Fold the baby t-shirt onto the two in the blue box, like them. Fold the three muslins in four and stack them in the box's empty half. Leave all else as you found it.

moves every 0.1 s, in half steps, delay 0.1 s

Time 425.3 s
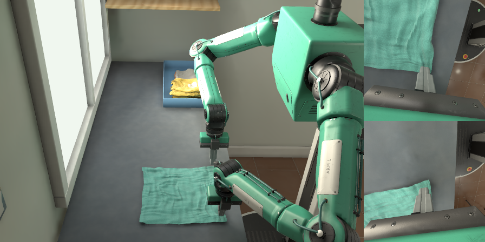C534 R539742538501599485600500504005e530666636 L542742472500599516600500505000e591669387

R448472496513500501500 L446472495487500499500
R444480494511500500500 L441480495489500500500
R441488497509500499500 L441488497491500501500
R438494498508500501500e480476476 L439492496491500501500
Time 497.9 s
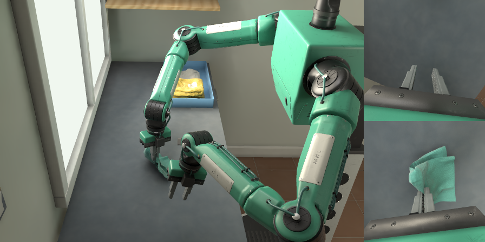C534 R482734532496600498585504553003e512644615 L504714461476597499596524513035e573660387

R502496501e498514506 Le494522500
Re498516506 Le492524499
Re498516506 Le492524499
Re498518506 Le492526499
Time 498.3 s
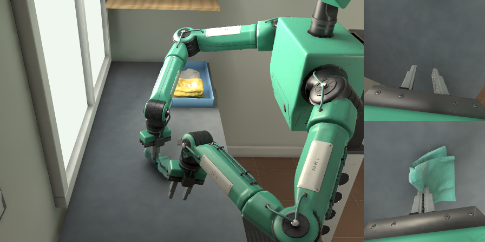C534 R483734531496600498585504553003e511646616 L505714461475597499596524513035e572664386

Re498518506 L502496501e489526500
Re498520506 Le489530500
Re498522506 Le489532500
R500496500e498522506 Le488532502
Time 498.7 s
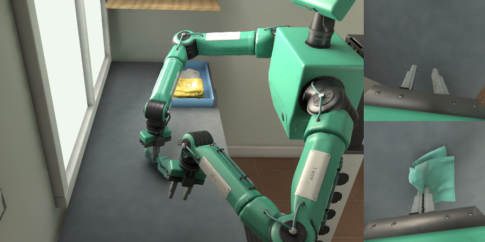C534 R483734532496600498585504553003e511650618 L505714461476597499596524513035e570670386

Re498522504 L501496503e488530502
Re498520504 Le488528502
Re500520504 L501498503e488528502
Re500520504 Le488528502
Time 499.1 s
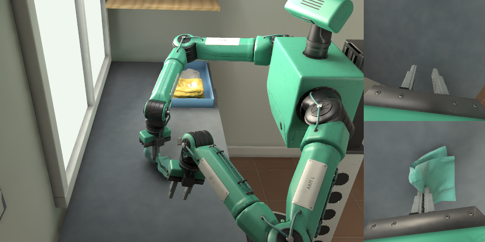C534 R482734531496600498585504553003e511654619 L505714461476597499596524512035e569676386

Re498518504 Le488526502
Re498520504 Le488526502
Re501520503 L502500501e488528504
Re499520502 Le488528504
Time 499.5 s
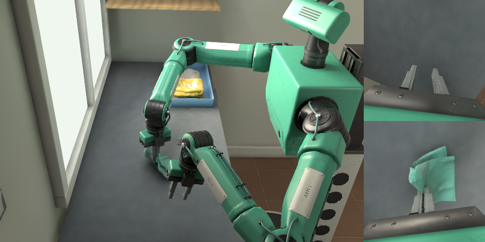C534 R483734532496600498585504553003e511658620 L505714461476597499596524513035e567682386

Re501520503 Le486528503
Re501522503 Le485528505
R502500501e501520503 L501498503e487524505
Re500516500 Le490518504
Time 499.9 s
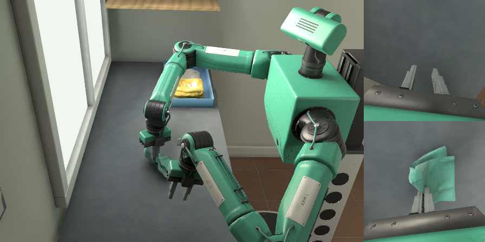C534 R482734532496600498585504553003e511662621 L505714461476597499596524513035e564687386

Re500510500 Le492514503
Re500510500 Le492512503
hold
hold
